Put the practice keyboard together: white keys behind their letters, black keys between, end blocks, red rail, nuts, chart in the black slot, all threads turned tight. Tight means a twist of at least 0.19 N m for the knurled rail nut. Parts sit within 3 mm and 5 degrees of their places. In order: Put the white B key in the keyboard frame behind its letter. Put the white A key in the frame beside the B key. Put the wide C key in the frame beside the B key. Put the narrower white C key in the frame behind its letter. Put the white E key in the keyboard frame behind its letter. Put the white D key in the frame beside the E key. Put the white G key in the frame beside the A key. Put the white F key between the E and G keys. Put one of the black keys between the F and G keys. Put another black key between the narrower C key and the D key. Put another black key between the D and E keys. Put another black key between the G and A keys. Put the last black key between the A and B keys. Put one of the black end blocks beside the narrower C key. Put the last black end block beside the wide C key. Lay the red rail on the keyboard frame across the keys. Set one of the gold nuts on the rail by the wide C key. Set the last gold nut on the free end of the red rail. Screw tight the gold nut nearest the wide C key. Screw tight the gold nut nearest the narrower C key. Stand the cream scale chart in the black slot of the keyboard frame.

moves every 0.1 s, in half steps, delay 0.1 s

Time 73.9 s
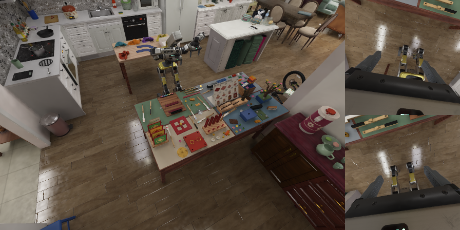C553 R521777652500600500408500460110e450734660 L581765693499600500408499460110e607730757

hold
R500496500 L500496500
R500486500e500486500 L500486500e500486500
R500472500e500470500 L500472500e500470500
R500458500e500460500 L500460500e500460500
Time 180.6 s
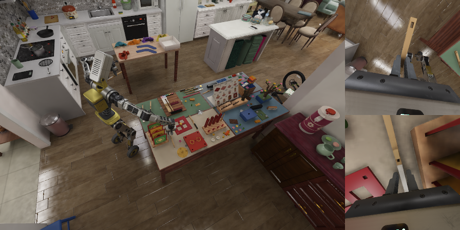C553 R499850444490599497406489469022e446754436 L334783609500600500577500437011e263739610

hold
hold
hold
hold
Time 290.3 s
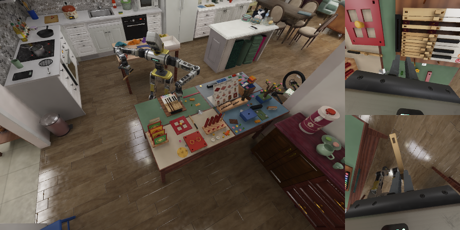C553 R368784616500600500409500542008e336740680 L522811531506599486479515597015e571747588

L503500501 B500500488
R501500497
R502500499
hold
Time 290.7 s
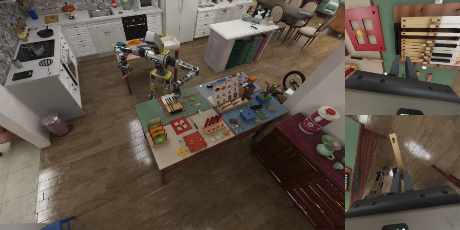C553 R367783618500600500410500543008e336740682 L519811530506599486481515597015e569747586

hold
L508502493499506498505
L517506485498514497500
L532514472499526494500
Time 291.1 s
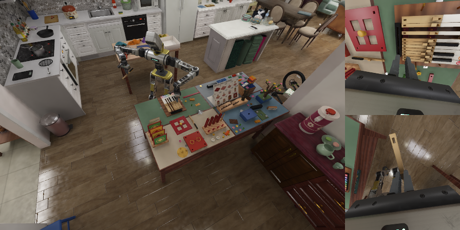C553 R367783618500600500410500543008e336740682 L521811529506599485486516598015e570748587

L547520458498538492500
L562524444496550489500
L572526433495558484500
L578530428494564483500
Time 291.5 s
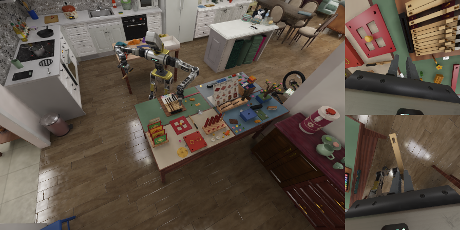C553 R367783618500600500410500543008e336740682 L534817517508598480522518596020e570749587

L580530427495566480500
L581530426494566478500
L581530426496566477500
L580530427497564476500e472506468
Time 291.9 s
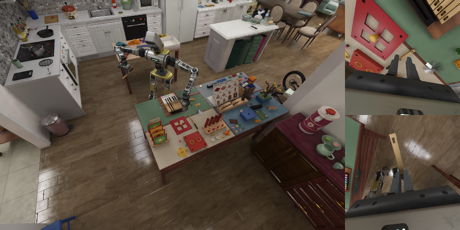C553 R367783618500600500410500543008e336740682 L552824501511595472567513573020e566750583

L574530430497562476500e463508462
L563532439497552479500
L548536452497540483500
L527534472498524489500
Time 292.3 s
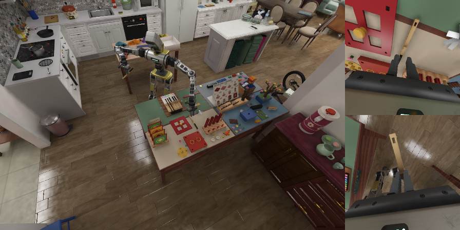C553 R367783618500600500410500543008e336740682 L566831488513593466591502541020e558754575

L511528487500510496500
L502516496
L499506498
hold
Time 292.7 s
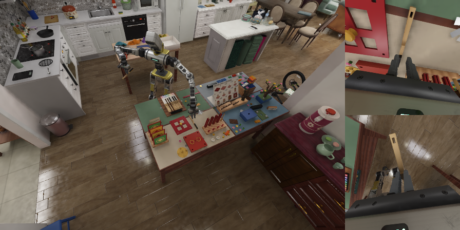C553 R367783618500600500410500543008e336740682 L567835487514593465593500537020e555757573

hold
hold
L496504505
L492510507
L493522504
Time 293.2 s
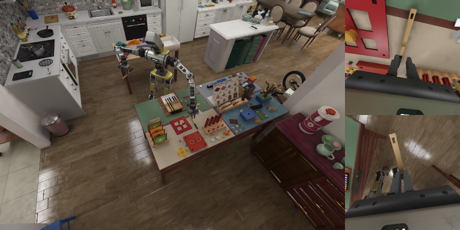C553 R367783618500600500410500543008e336740682 L566836487514593465593500537020e556757573

L497532502500498500500
L497536499
L500534500
L500528500
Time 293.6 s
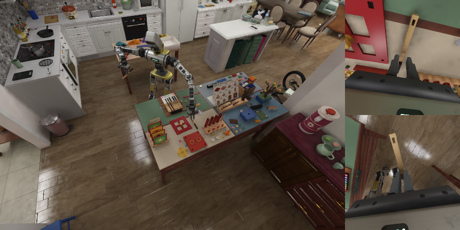C553 R367783618500600500410500543008e336740682 L566843487514593465593500538020e553761571

L500520500
L500512500
hold
L500500500
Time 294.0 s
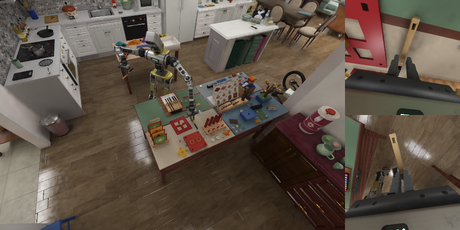C553 R367783618500600500410500543008e336740682 L566846488514593465593500538020e551763571

L498498501500500500480
hold
hold
L502500499
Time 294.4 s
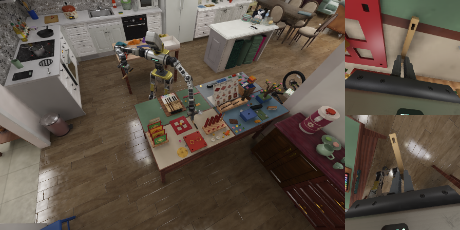C553 R367783618500600500410500543008e336740682 L566846488514593465593500538008e551763571

hold
hold
hold
L500488500
L500470500
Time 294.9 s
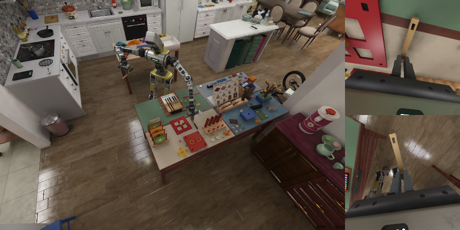C553 R367783618500600500410500543008e336740682 L566846488514593465593500538008e552762571

L500442500
L498420501e531450516
L494408506499494503500
L489410513502484508500
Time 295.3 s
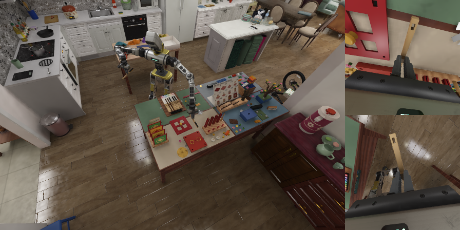C553 R367784618500600500410500543008e336740682 L566832488514593465592500538008e558753575

L477424523505464516500
L464444533506448522500
L455464538507438526500
L452478541508434525500
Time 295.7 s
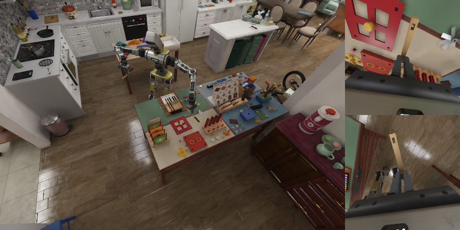C553 R367783618500600500410500543008e336740682 L560817493511595472576510564008e563748579

L452486541509432523500
L453490542511430522500
L453490542512430521500e499490503
L453488542513430518500
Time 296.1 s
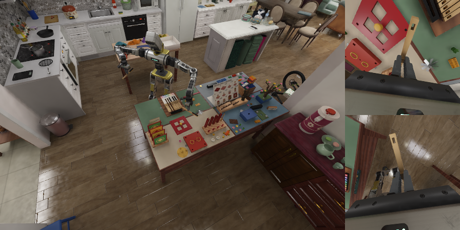C553 R367783618500600500410500543008e336740682 L549813503506598483531514594008e565747581

L452488541514430515500
L455490541514430512500
L455490541513430511500
L453488542515430510500
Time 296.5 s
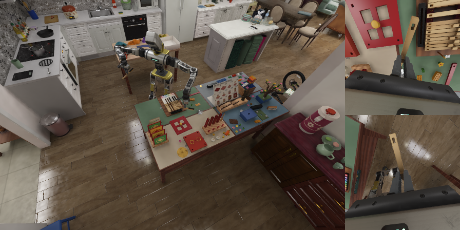C553 R367783618500600500410500543008e336740682 L539811512502600495478505598008e565746581

L453488542516430507500
L453488542519430505500
L455488541520430502500e492488495
L455488541519430500500
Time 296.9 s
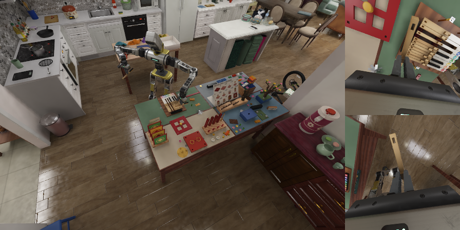C553 R367783618500600500410500543008e336740682 L529808521496600508432492573008e564745580

L452486541520430498500
L453488542521430497500
L455488541522430494500
L455488541523430491500
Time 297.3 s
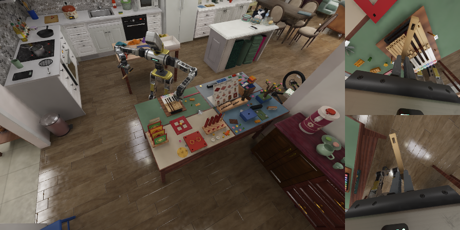C553 R367783618500600500410500543008e336740682 L518806530491598520405486527008e563744579

L452496541522432489500
L454506539523434488500
L462528534522444489500
L472550526515456491500
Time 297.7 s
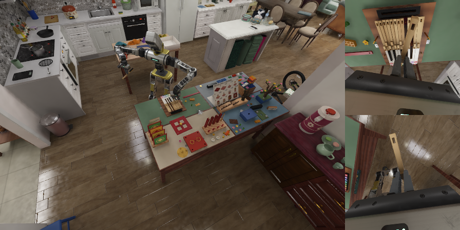C553 R367783618500600500410500543008e336740682 L508806539487594531403494476008e561745577

L483568515509474495500e489510490
L493576504e485510486
L500562500500498500500
L500540500
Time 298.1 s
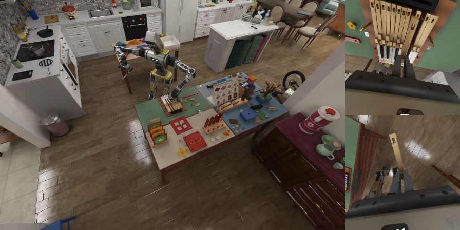C553 R367784618500600500410500543008e336740682 L505821542485593534408500460008e558748575

L500518500
hold
hold
hold
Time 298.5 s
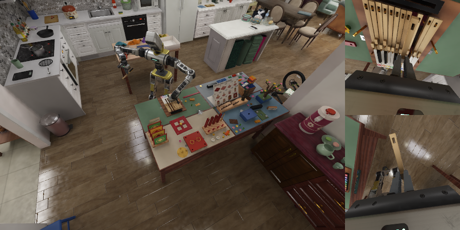C553 R367783618500600500410500543008e336740682 L505824542485593534408500460008e558748574

hold
L497510499
L494522501
L492526502502498499500
L492524502
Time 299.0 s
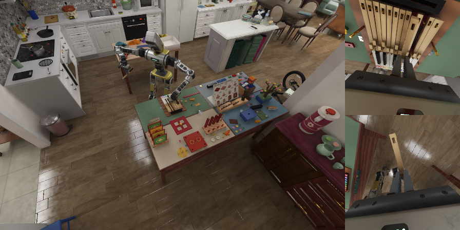C553 R367783618500600500410500543008e336740682 L504828542485593534409500460008e557749573

L495516503
L498506501
hold
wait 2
L500500500
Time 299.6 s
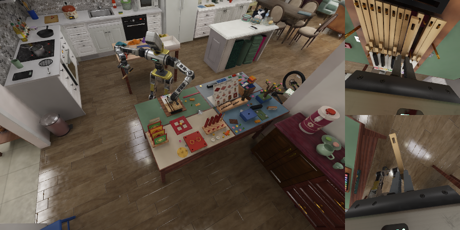C553 R367783618500600500410500543008e336740682 L503830542485593534409500459008e556750573

L500504500
L500508500
L499510498
L500510500
L500510500
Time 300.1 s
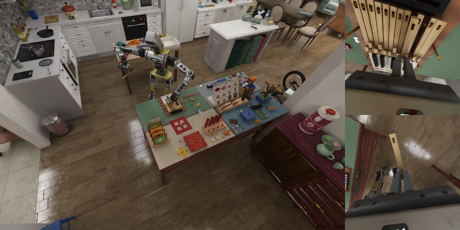C553 R367783618500600500410500543008e336740682 L503832542485593534409500459008e555751572

L500510500
L500510500
L500510500
L500508500
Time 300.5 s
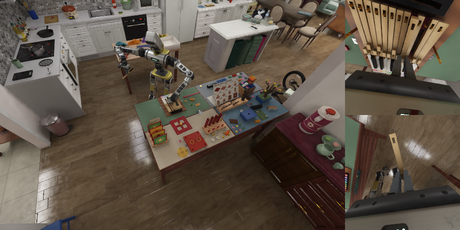C553 R367783618500600500410500543008e336740682 L503834542485593534409500459008e555751572

L500508500
L500510500
L500510500
L500510500
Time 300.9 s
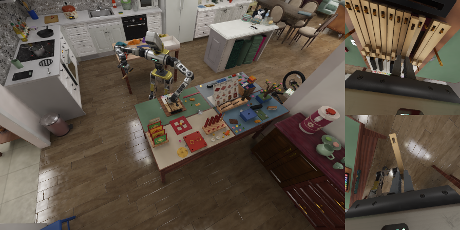C553 R367783618500600500410500543008e336740682 L503836542485593535409500459008e554752571

L500510500
L500510500
L500508500
L500508500
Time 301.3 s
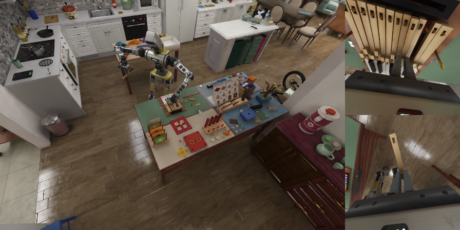C553 R367783618500600500410500543008e336740682 L503839542485593534409500459008e553753571

L500506500
hold
L500500500498500501510
L500500500498500501507
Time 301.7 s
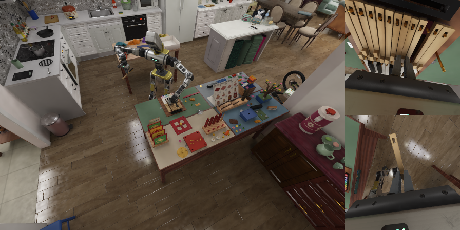C553 R367783618500600500410500543008e336740682 L503839542485593535409500459008e553753571

hold
hold
hold
hold
R504504491 L500490500
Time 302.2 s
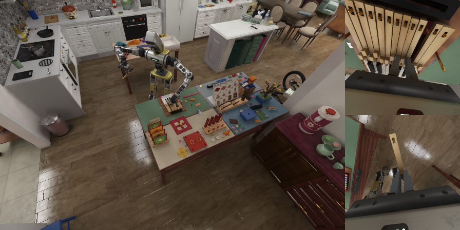C553 R367783618500600500410500543008e336740682 L503839542484593534409500459015e554753571

R509512480 L500476500
R516522465 L500452500e510480505
R523530449500498500500 L498432504497504499500e518474510
R529538436 L492418510494512501500e523472519
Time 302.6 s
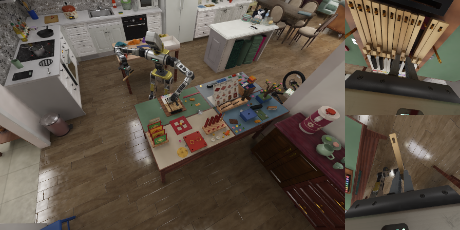C553 R370788611500600501410499543008e336740674 L503829542485593533408499461015e556749573

R531542428498498501500 L488414514490520503500e524476521
R532540432497498499500 L484424516486526504500e520480518
R526536442499498498500 L484444519485526502500
R517524459 L486464515489520502500
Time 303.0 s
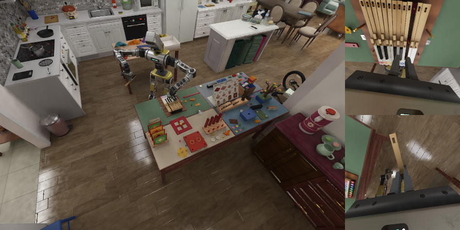C553 R377797596500600500409500542008e339741658 L500813546488596526403494477015e561745577

R511514475 L492480510494514501500
R505506490
hold
R500500500
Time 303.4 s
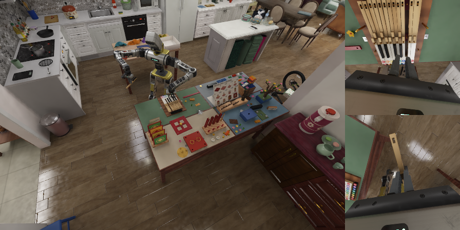C553 R378799593500600500409500541008e340742655 L499811547489597524402493484015e561745578

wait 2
B500500503
B500500510
L500500500 B500500521
B500500533
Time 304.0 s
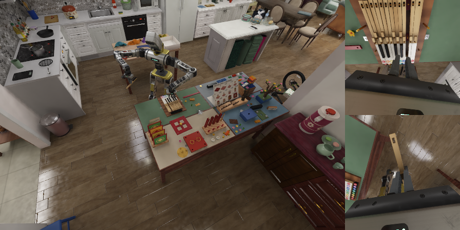C553 R380799591500600500408500540008e341742651 L501811548489596524402493482015e564745581

R502498499 L503500501 B500500543
B500500552
R502500499 B500500560
R502500499498498501500 B500500567
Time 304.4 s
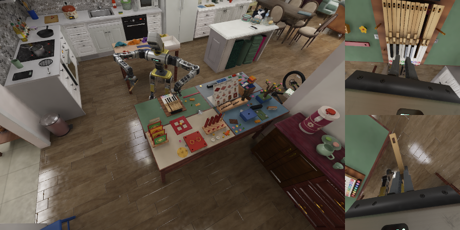C553 R391799580500600500404500526008e345742631 L518811554485596522406493468015e576745597

B500500572
R500500500500500500500 L501500502 B500500575
R500500500 B500500577
B500500577
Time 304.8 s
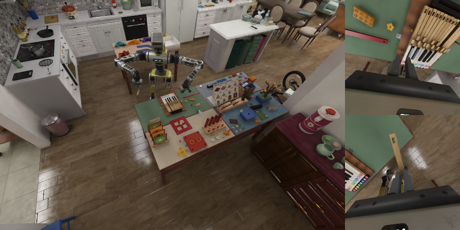C553 R413799565500600500400500504008e356742605 L542811569481596518415493448015e590745624

B500500576
B500500573
B500500568
B500500562
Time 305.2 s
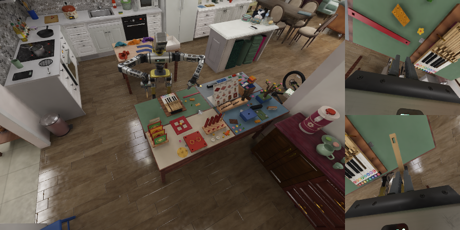C553 R437799556500600500402500481008e373742582 L562811589477596513429493430015e596745653

B500500554
B500500545
L499500498 B500500535
R497500499 B500500525
